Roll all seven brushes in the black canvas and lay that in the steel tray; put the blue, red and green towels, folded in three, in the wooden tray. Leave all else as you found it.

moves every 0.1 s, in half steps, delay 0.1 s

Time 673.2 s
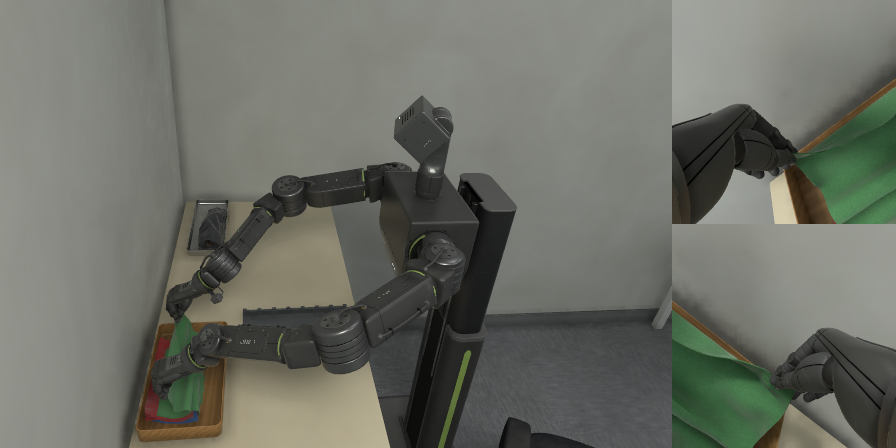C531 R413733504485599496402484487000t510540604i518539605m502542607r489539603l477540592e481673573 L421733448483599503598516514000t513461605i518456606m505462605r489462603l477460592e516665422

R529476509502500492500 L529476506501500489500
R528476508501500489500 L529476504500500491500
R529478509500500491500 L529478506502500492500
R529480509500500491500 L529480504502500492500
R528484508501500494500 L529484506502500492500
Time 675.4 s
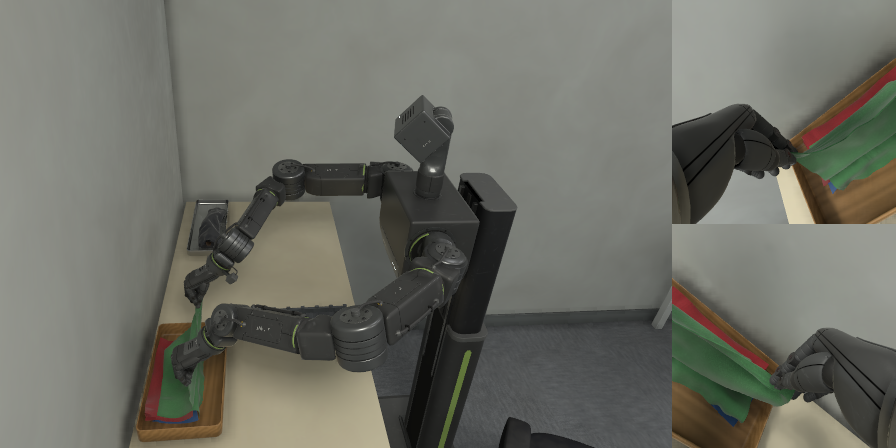C531 R426722507497600498401497487000t510540604i518539605m502542607r489539603l477540592e480664581 L434722449496600505599504514000t513461605i518456606m505462605r489462603l477460592e523656416

R498480504 L500480500
R498480504 L497480501
R498482504 L497482501
L499488502
R501492503
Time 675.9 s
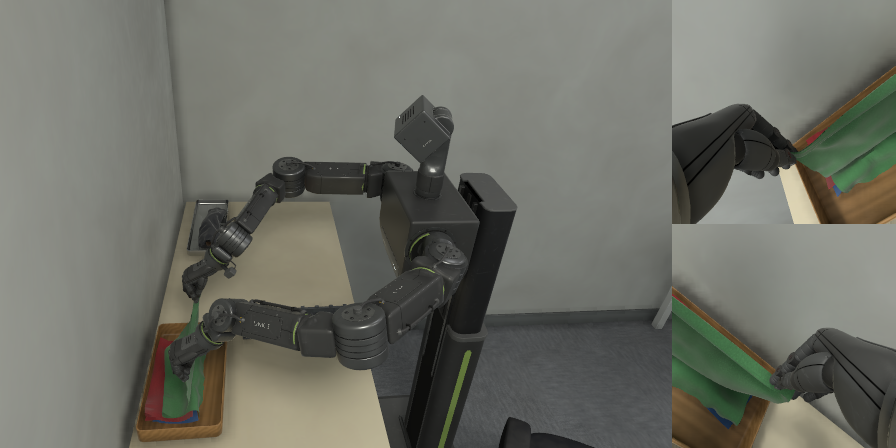C531 R425718507497600498401497487000t510540604i518539605m502542607r489539603l477540592e480663581 L433718449496600505599504514000t513461605i518456606m505462605r489462603l477460592e524655416

hold
hold
hold
R512506504 L512504504
R520510506 L520508504
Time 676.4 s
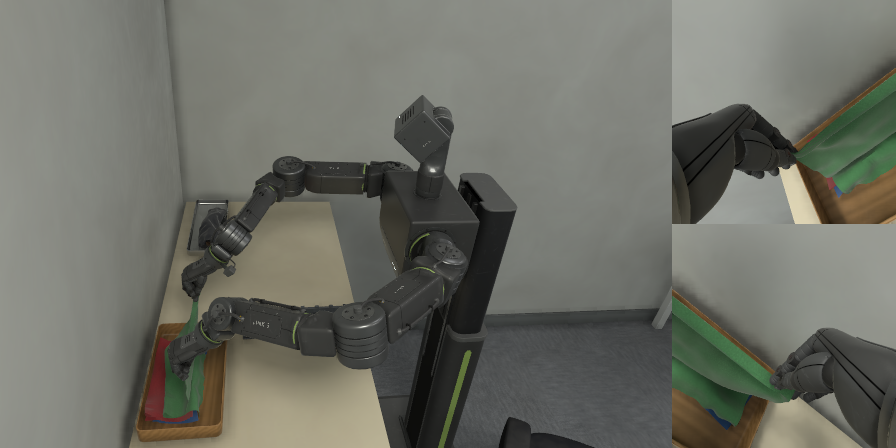C531 R425717507497600498401497487000t510540604i518539605m502542607r489539603l477540592e480662581 L433718449496600505599504514000t513461605i518456606m505462605r489462603l477460592e524655416

R527516505 L527514505
R529516504 L529514504
R531516505 L529516504
R529516506 L530516507e511504492
R528518508e500504504 L529518506e507504495
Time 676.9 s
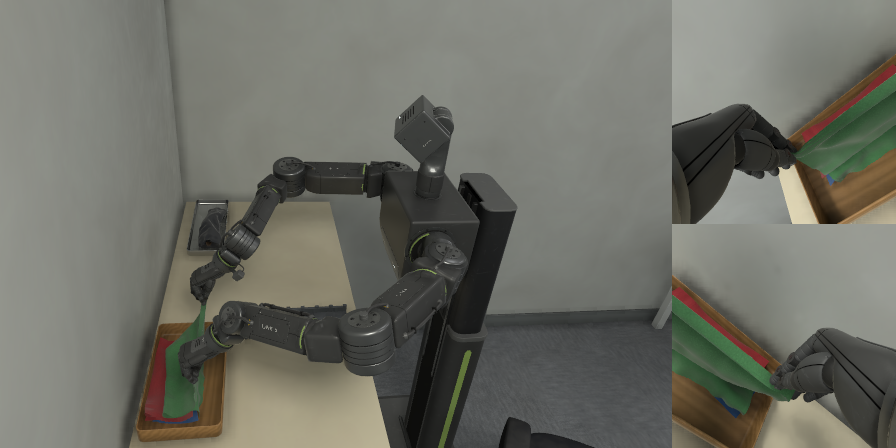C531 R431721508497600498401496487000t510540604i518539605m502542607r489539603l477540592e480664584 L439721449495600505599504514000t513461605i518456606m505462605r489462603l477460592e526656414

R524520506 L524518506e507506495
R513520505 L513520505e500504500
R502522501 L502522501e490510506
R488520501 L488518501
R480516499499500502500 L480516499499500502500
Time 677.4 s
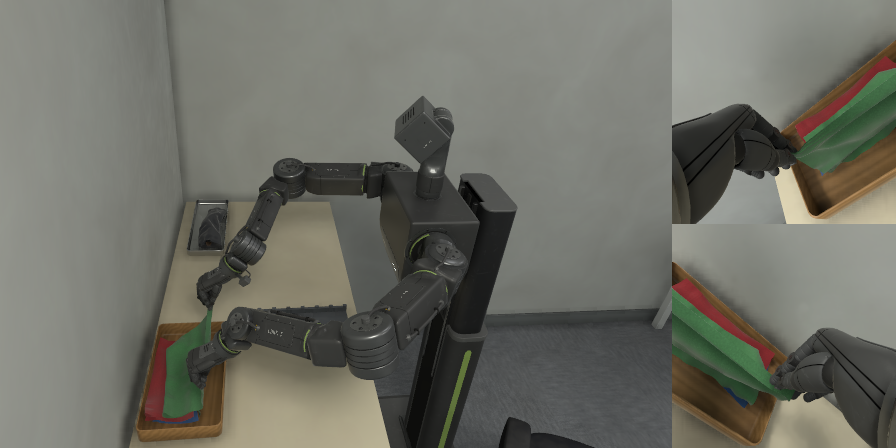C531 R433726509497600498401497487000t510540604i518539605m502542607r489539603l477540592e480665585 L442726450496600505599504514000t513461605i518456606m505462605r489462603l477460592e528657413

R476514499 L476514499
R473514499500500504500 L474514498
R471516499 L473516499499500502500
R471520499 L471520499
R474522498 L472522497498500504500
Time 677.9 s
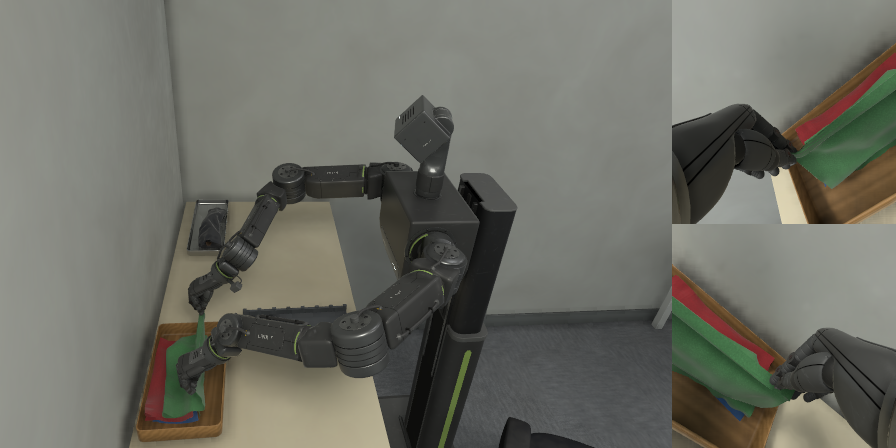C531 R427730508495600498401495487000t510540604i518539605m502542607r489539603l477540592e480668582 L436730449495600505599505514000t513461605i518456606m505462605r489462603l477460592e524659416

R476524499499500502500 L474524498
R476524499 L476522499
R475524500 L476522499
R475524500499500502500 L476522499501500503500
R476524499 L476524499
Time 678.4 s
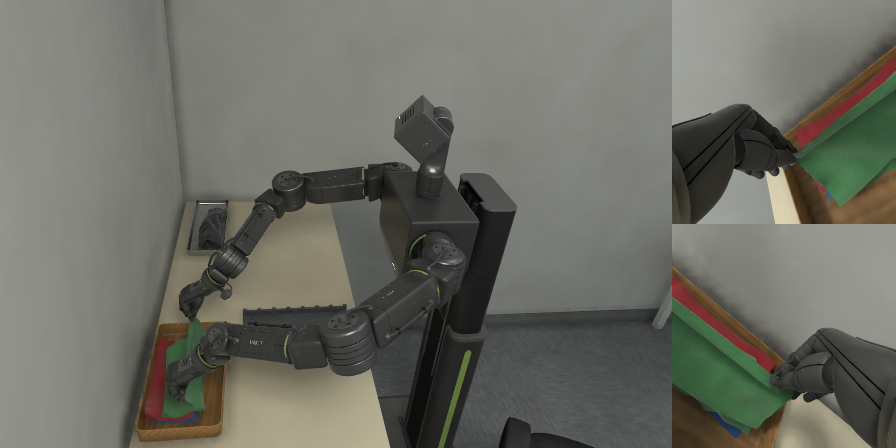C531 R421735507495600498401495487000t510540604i518539605m502542607r489539603l477540592e480672578 L429735448494600504599506514000t513461605i518456606m505462605r489462603l477460592e519663420

R476522499 L476524499
R479522500501500503500 L479522498e478512525
R482520500 L480520499
R482520500 L482518500
R485518499 L484518501
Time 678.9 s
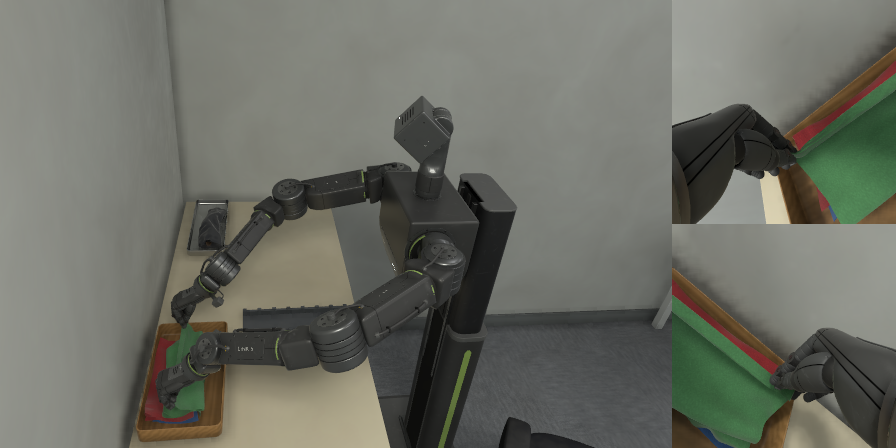C531 R416741506494600498401494486000t510540604i518539605m502542607r489539603l477540592e481676573 L424741447493600505599506513000t513461605i518456606m505462605r489462603l477460592e515666424

R484520501 L485518499
R484518501 L485518499499500502500
R484518501 L487518500
R487518500 L487518500
R488518501 L488516501
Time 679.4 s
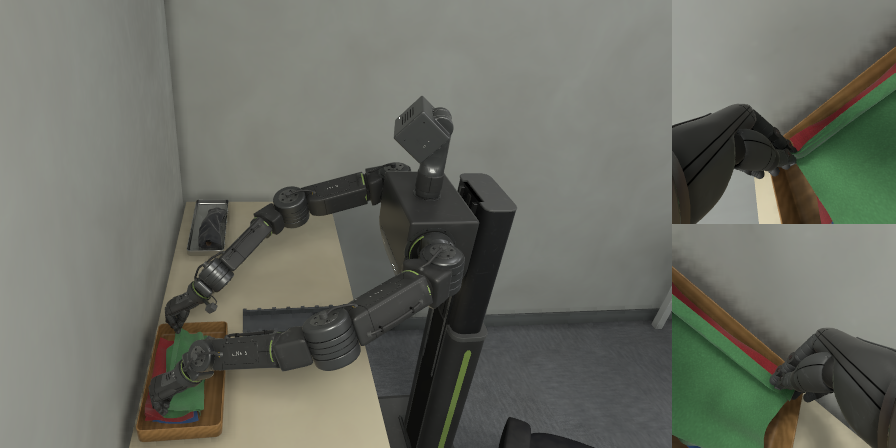C531 R411745506494600498401494486000t510540604i518539604m502542607r489539603l477540592e483679567 L420745447493600505599507513000t513461605i518456606m505462605r489462603l477460592e512670428

R493510501 L493512501
hold
hold
hold
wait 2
R501504503 L501502503
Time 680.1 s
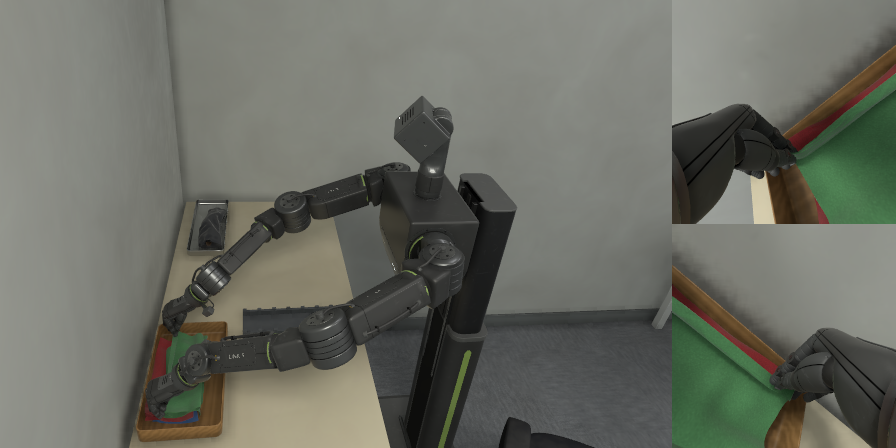C531 R410747505493600498401493486000t510540604i518539604m502542607r489539603l477540592e484681564 L418748447492600505599507514000t513461605i518456606m505462605r489462603l477460592e510672431

R499508502 L499508502
R497512501 L496512503
R497510501 L495512502
R497510501 L496510503
R497510501 L497510501
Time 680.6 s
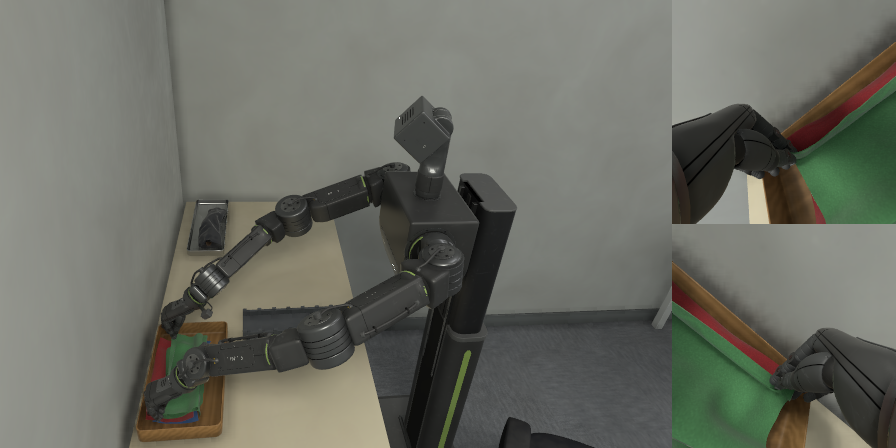C531 R409750505494600498401493486000t510540604i518539604m502542607r489539603l477540592e485683561 L417750447492600505599507513000t513461605i518456606m505462605r489462603l477460592e509674432

R501508503
hold
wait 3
L503498504
R504496502
hold
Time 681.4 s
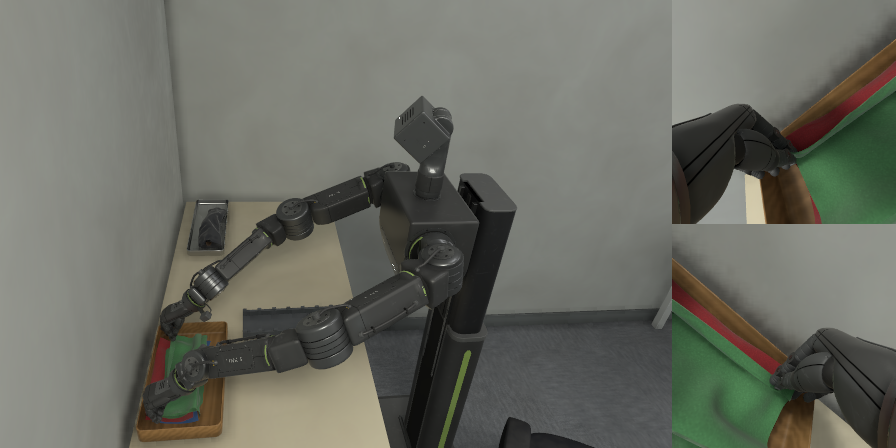C531 R408751505493600498401493486000t510540604i518539604m502542607r489539603l477540592e486684559 L416751446492600504599507514000t513461605i518456606m505462605r489462603l477460592e509675434

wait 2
Rt506525488i498487493m502490495r500501500 Lt503476488i498517493m500506496r500499500l500499500
R504496502t504511495i499498498m501499497r499507500l498506501e505510498 L504496502t501489494i499505498m499498499r499493500l499494501
R504494502t503491500i501511501m501511500r500515500l499514501e505510498 L503494504t500508500i500493500m499488501r499487501l499485501
R503492504t503483501i501516502m502514499r500515500l500518500e504506497 L501492503t500517500i500487500m500481501r500483500l500484500
R502492505t503476501i501515501m502513499r501509499l501512499e503502495 L501490503t500520500i500484499m500486501r500487500
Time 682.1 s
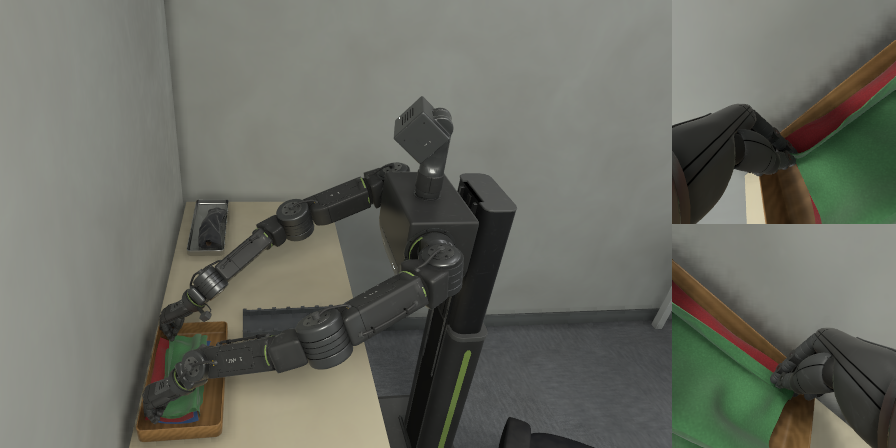C531 R408751505493600498401493486000t510542603i518543605m502546606r489545603l476546593e487685559 L416751446492600504599507514000t512462604i518455606m503460604r489456603l476454593e509675434

R501490503t501483500i499510500r500507500l501506499 L501490503t500514500i500490499m501490500r501492499
R501488503t500493500m501503500l501503499 L501488503t500505500i500497499l501496499
R501486503t500499500r500503500 L501486503m500497500
R503480504m500499500l500501500 L502480501t500499500i500501500
R503474504t500501500 L504474502l500499500
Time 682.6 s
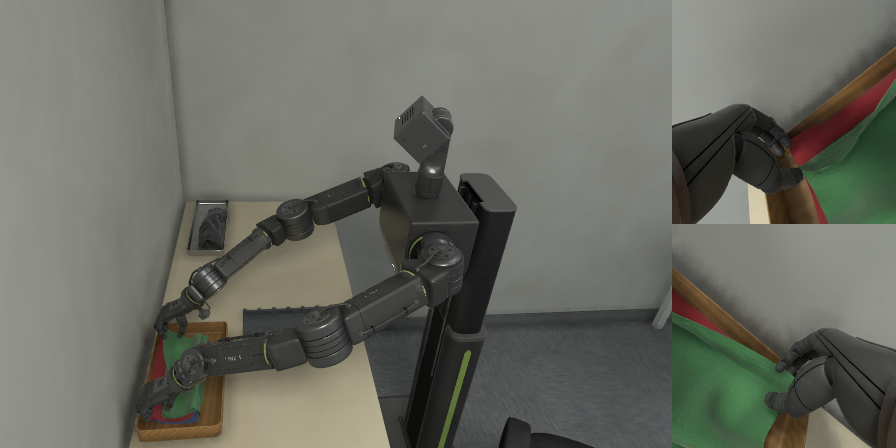C531 R407749505493600498401493486026t513520604i518558605m504559605r489558602l477559592e486685559 L415749446492600505599507514025t512480604i518442605m504443605r490442602l477441591e508674434

R504470505 L504468502
R505468503 L504466502e497482496
R506468501 L505468503e500480496
R505470503 L505472503e499482497
L505482503
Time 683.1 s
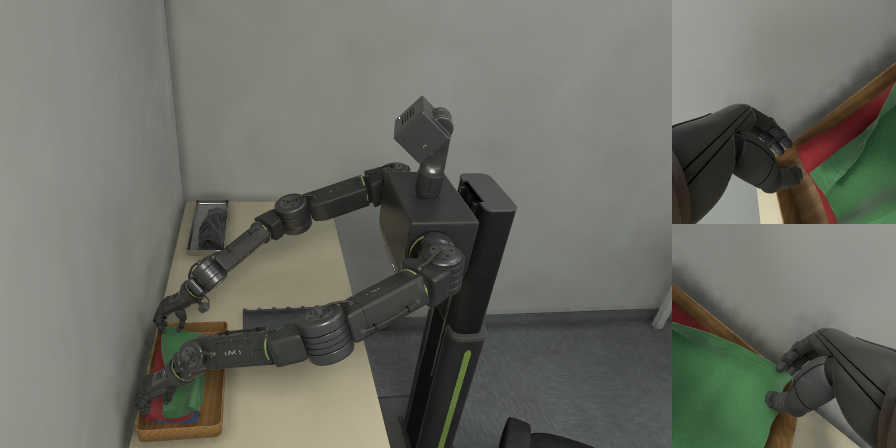C531 R407743505493600498401493486024t513521604i517558605m504558605r489558602l477560592e485682563 L415743446492600504599507514024t512479604i518442605m503442605r490442602l477440591e509670432

R503488504
R503496504
hold
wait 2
L503498504
L507502508498498504500
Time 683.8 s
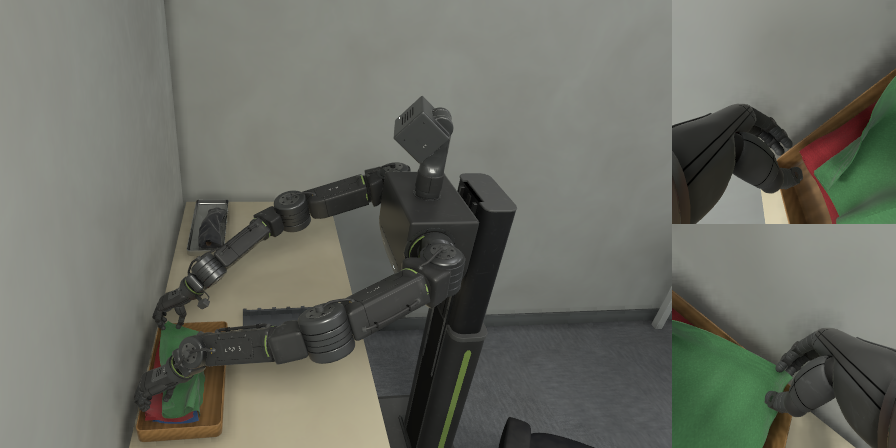C531 R407741505493600498401493486024t513521604i517558605m504558605r489558602l477560592e484681564 L416741446492600504599507514024t512479604i518442605m503442605r490442602l477440591e509668431

L510506515497500510500
L512512520497500514500
L515514524499500515500
L517516524499500515500
L515514524498500517500
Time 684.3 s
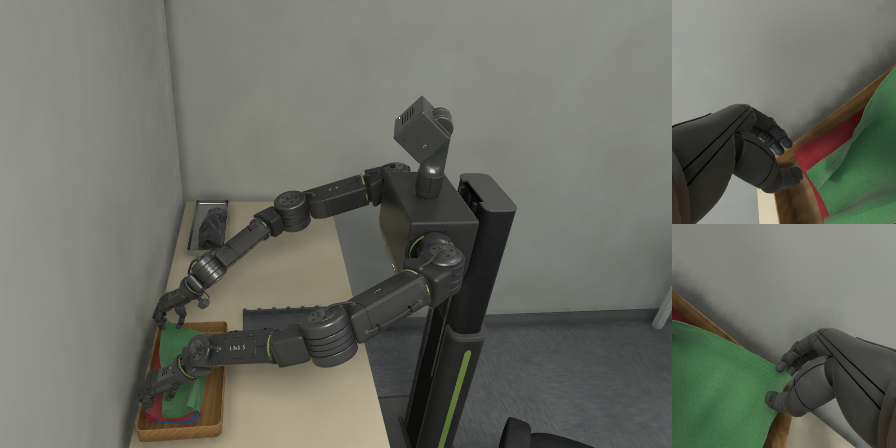C531 R407741505493600498401493486024t513521604i517558605m504558605r489558602l477560592e484681564 L417743449486599503598514514024t512479604i518442605m503442605r490442602l477440591e511670429

L513516523498500517500
L511520522499500515500e510532498
L510522519498500512500e505532503
L510524516498500512500e507532504
L508524515499500511500
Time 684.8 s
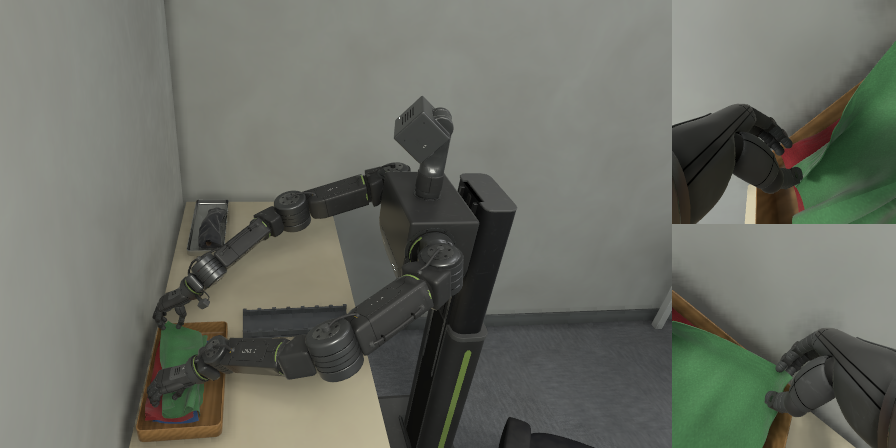C531 R407741505493600498401493486024t513521604i517558605m504558605r489558602l477560592e484681564 L419748453474597502596525514024t512479604i518442605m503442605r490442602l477440591e514677427

L507522513500500509500
hold
L504504505
hold
hold
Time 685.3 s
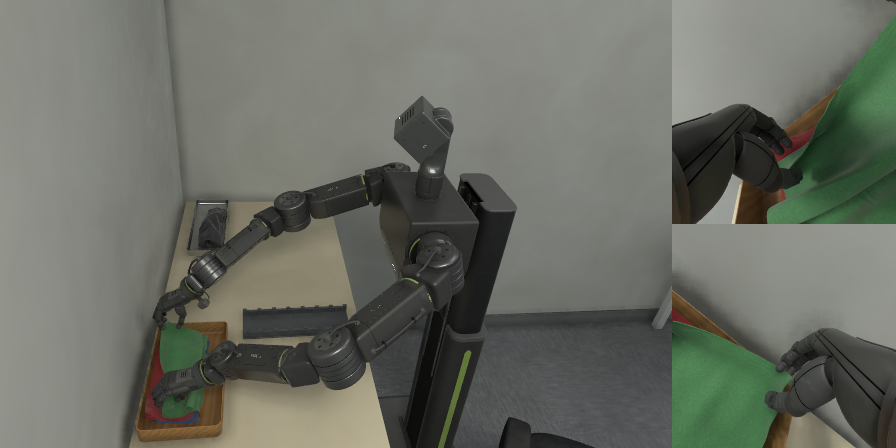C531 R407741505493600498401493486024t513521604i517558605m504558605r489558602l477560592e484681564 L419752455469595501594531514024t512479604i518442605m503442605r490442602l477440591e515682428

hold
L501500498
L500502496
L499502493
L499500493
L499500493
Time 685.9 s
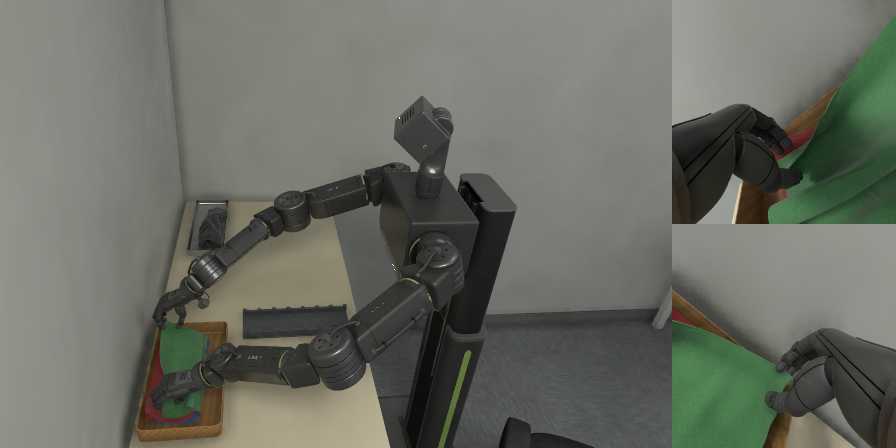C531 R407741505493600498401493486024t513521604i517558605m504558605r489558602l477560592e484681564 L419752454469595501594531514024t512479604i518442605m503442605r490442602l477440591e515682428

L499500493
L500500496
hold
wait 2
Lt500496500i500504500m500505500r500505500l500505500
hold
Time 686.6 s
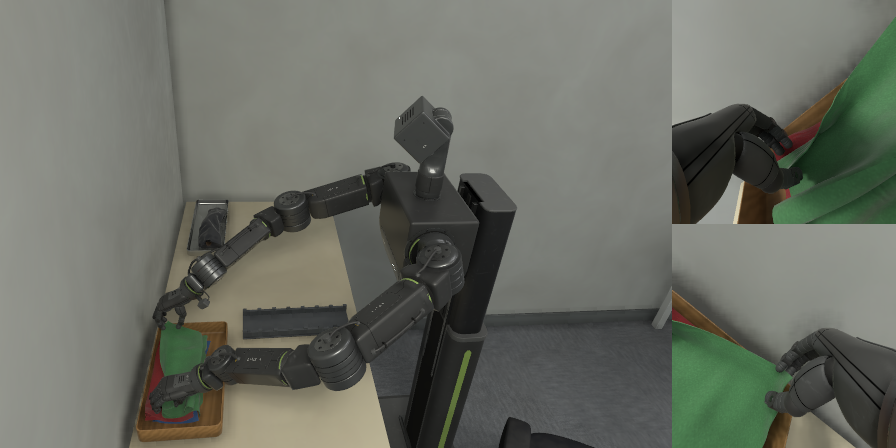C531 R407741505493600498401493486024t513521604i517558605m504558605r489558602l477560592e484681564 L419753453469595501594531513024t512479604i518442605m503442605r490442602l477440591e515682428

Lt500496500i500504500m500505500r500505500l500505500
Lt500496500i500505500m500505500r500505500l500505500
Lm500505500r500505500l500505500
Lt500496500i500505500m500506500r500505500l500505500
Lt500496500i500505500m500506500r500505500l500505500
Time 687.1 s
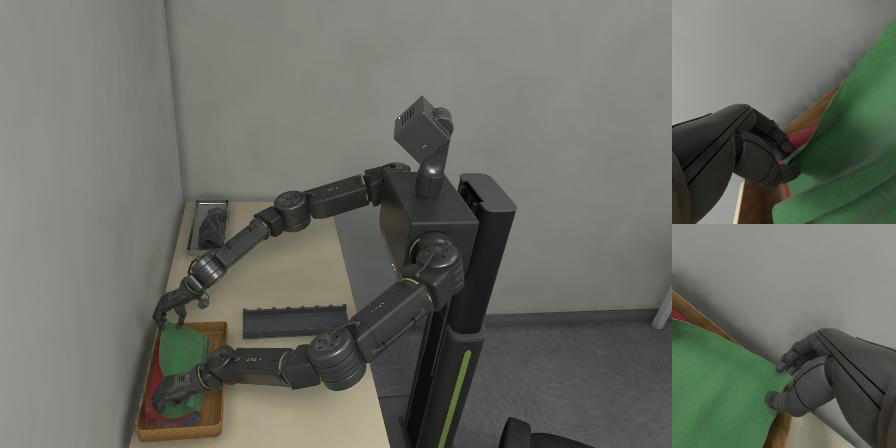C531 R407741505493600498401493486024t513521604i517558605m504558605r489558602l477560592e484681564 L419753453469595501594531513011t513473604i518449605m503450606r490450602l477448592e515682428

Lt500496500i500505500m500506500r500505500l500505500
Lt500496500i500505500m500506500r500505500l500505500
Lt500496500i500505499m500506499r500505500l500505500
Lt500496500i500506499m500505499r500505500l500505500
Lt500495500i500505499r500504500l501504500
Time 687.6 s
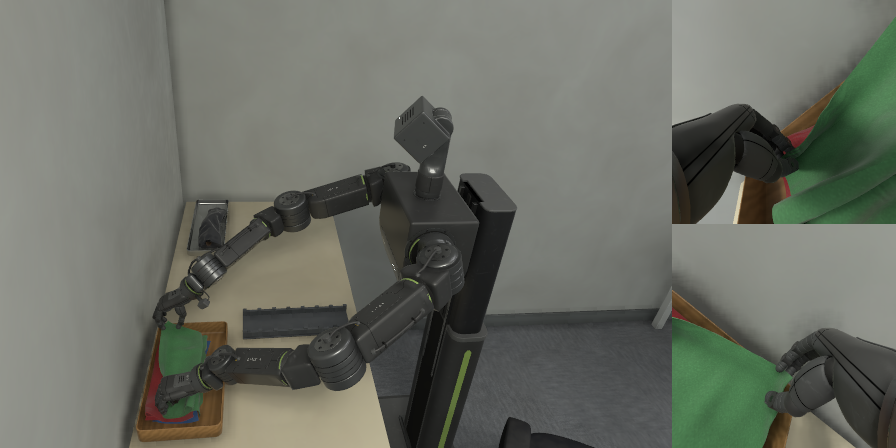C531 R407741505493600498401493486024t513521604i517558605m504558605r489558602l477560592e484681564 L419753453469595501594531513000t513468605i518456605m503459606r489458602l476456592e515682428

Lt500494500i500505499
Lt500492499
Lt501487495i499507497m501505498l500501500
Lt502477490i498513494m501507496
Lt503469484i497517492m502509495
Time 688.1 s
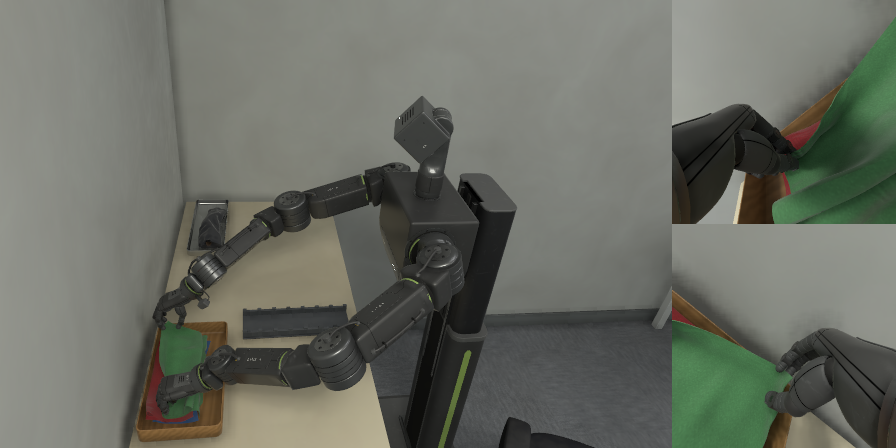C531 R407741505493600498401493486024t513521604i517558605m504558605r489558602l477560592e484681564 L419753453469595501594531513000t513467606i519458605m503460606r489462602l477460592e515682428

hold
hold
Lt504471485
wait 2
R504502502 L500494500499500497500
R504506502 L496488498500500496500
R504510502 L494484499501500494500
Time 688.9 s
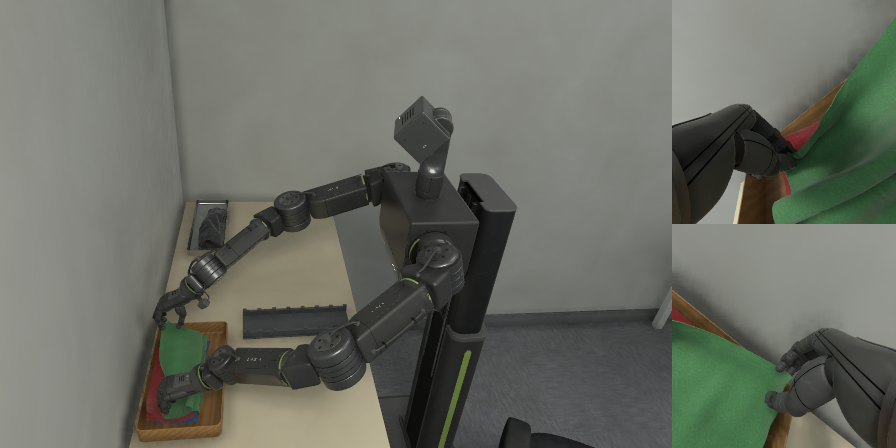C531 R407741505493600498401493486024t513521604i517558605m504558605r489558602l477560592e484681564 L419753453469595501594530513000t513465605i518458605m503463605r489462602l477460592e515682428

R503510504 L494482499501500494500
R501510503 L493484501499500493500
R501510503 L492486498499500493500
R502512501499500502500 L489490499500500491500
R504514502 L487494495502500492500
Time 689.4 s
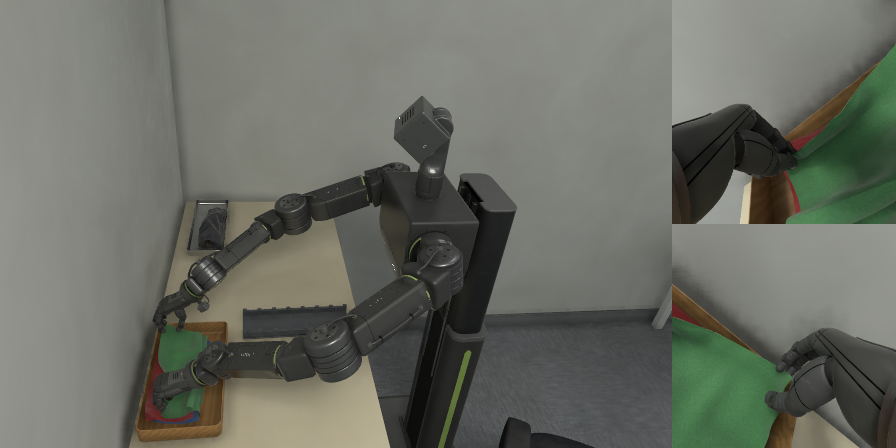C531 R407744505494600498401493486024t513521604i517558605m504558605r489558602l477560592e485682562 L417750452474597502596525514000t513465605i518458605m503463605r489462602l477460592e513678429

R503516504499500502500 L484498496502500492500
R503516504499500502500 L482500495501500494500
R503516504 L482502495499500493500
R503514504499500502500 L482500495499500493500
R503510504 Le480490530
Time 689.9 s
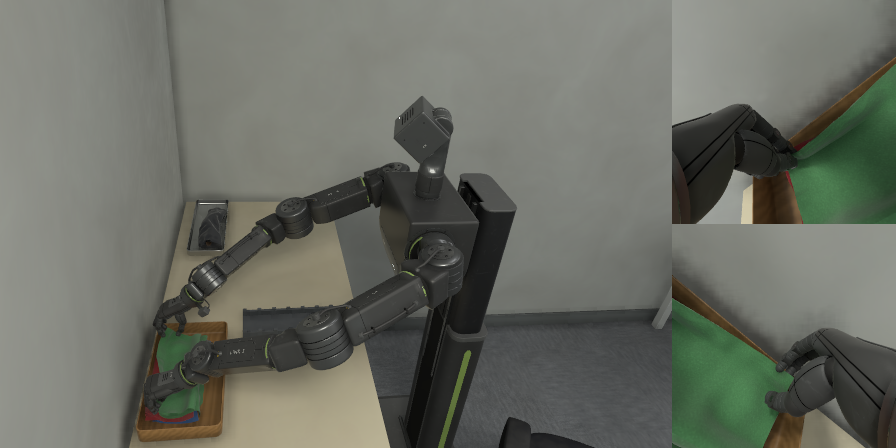C531 R407748505492600497401492486024t513521604i517558605m504558605r489558602l477560592e486684560 L413750451480598503597519514000t513465605i518458605m503463605r489462602l477460592e508675434

L497498501
hold
hold
hold
hold
hold
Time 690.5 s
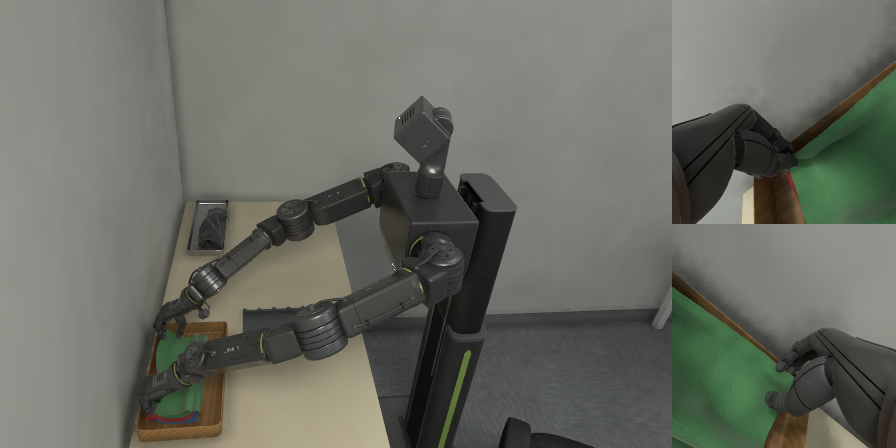C531 R407749505492600497401492486024t513521604i517558605m504558605r489558602l477560592e487685559 L411750450482598503598517514000t513465605i518458605m503463605r489462602l477460592e506674437

hold
L505498503
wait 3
Rt500505500i500495500m500495500r500495500l500495500
hold
Ri500495500m500495500r500495500l500495500
Rt500504500i500495500m500495500r500495500l500495500
Rt500504500i500495500m500495500r500495500l500495500
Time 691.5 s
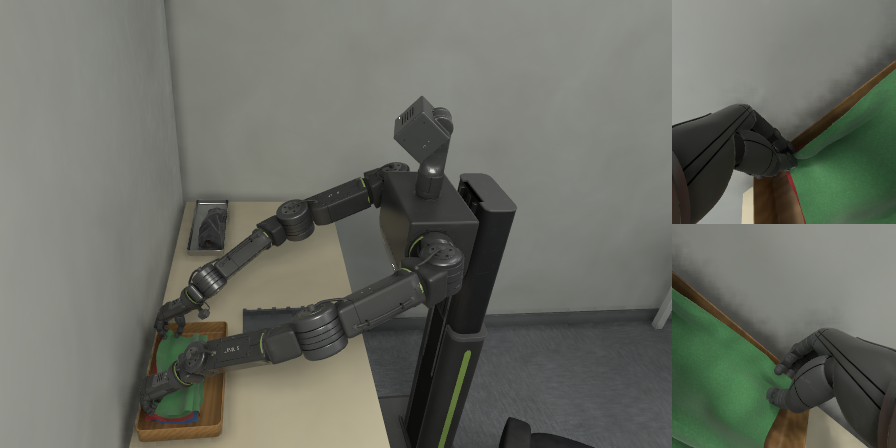C531 R407749505492600497401492486015t513525604i517553605m504553605r489553602l477555592e487685559 L411750450482598503598517514000t513465605i518458605m503463605r489462602l477460592e506674437

Rt500504500i500494500m500495500r500495500l500495500
Rt500504500i500494500m500495500r500495500l500495500
Rt500504500i500494500m500495500r500495500l500495500
Rt499504500i500494499m500494500r500495500l500494500
Rt499504500i500494498m500494499r500495500l500494500
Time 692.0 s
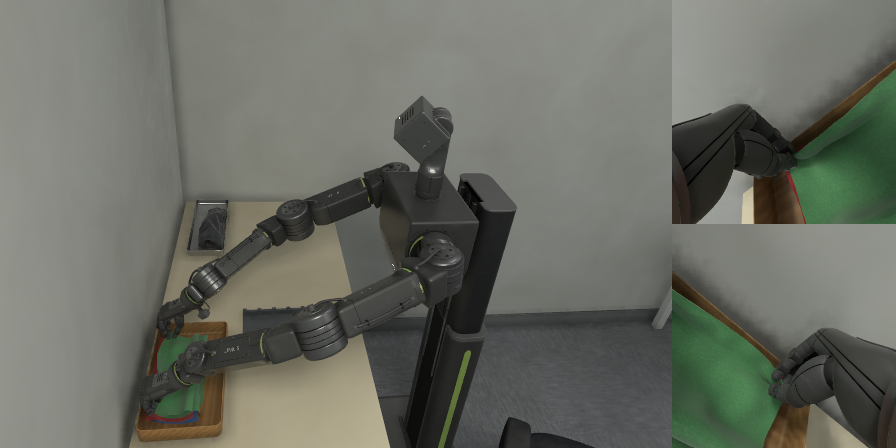C531 R407749505492600497401492486001t513531604i517545606m504545606r489545602l477547592e487685559 L411750450482598503598517514000t513465605i518458605m503463605r489462602l477460592e506674437

Rt500505500i500495498m500494499r500495500l500494500
Rt500506500r500496500
Rt500507499m500496499
Rt500509499i500499500m500498499
Rt501515495i499496499m500494497
